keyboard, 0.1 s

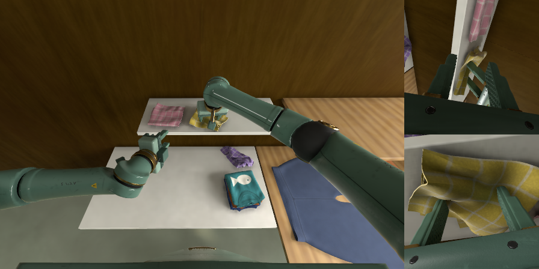R 31 467 518, -7 90 42, -99 -1 -15, 64. L -130 429 367, 21 37 91, 2 -93 37, 38. Base. Head 0 48. Camera 1645, 0 74 67, 100 0 0

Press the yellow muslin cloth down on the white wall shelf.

R> d1 s2 e3 x1
